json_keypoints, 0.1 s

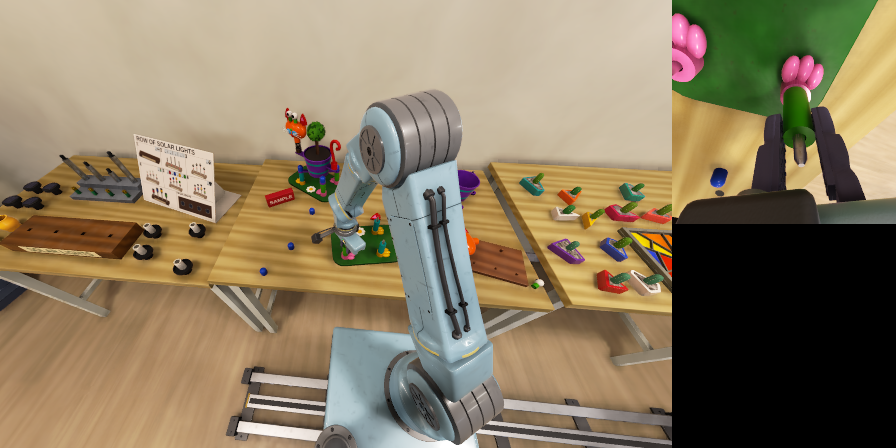R 432 204 71, 0 0 -100, -77 -64 0, 20. Base. Camera 16 192 693, 63 6 -78, 10 -100 0
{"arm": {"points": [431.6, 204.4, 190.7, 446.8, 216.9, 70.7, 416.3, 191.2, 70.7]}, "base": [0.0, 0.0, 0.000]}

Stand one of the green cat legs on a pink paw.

{"arm": {"points": [431.6, 204.3, 190.0, 443.0, 213.7, 70.0, 419.9, 194.3, 70.1]}, "base": [0.0, -0.2, 0.000]}
